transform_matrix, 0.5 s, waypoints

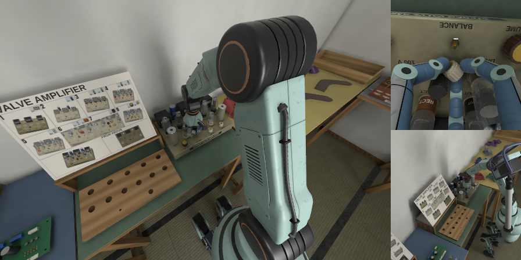R 432 -55 74, -1 0 -100, 43 90 0, 18, tips 0 -18 147, 13 8 146, -15 9 146. Base. Camera 43 170 629, 55 -34 -77, -52 -85 0
matrix: -0.904 0.428 -0.008 0.432 0.428 0.904 0.001 -0.055 0.007 -0.002 -1.000 0.074; gripper: 0.018; thumb: 0.000 -0.018 0.147; index: 0.013 0.008 0.146; middle: -0.015 0.009 0.146
base: 0.000 0.000 0.000

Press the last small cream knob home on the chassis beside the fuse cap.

matrix: -0.904 0.428 -0.008 0.431 0.428 0.904 0.001 -0.055 0.008 -0.002 -1.000 0.081; gripper: 0.002; thumb: 0.000 -0.012 0.144; index: 0.011 0.005 0.145; middle: -0.009 0.002 0.142
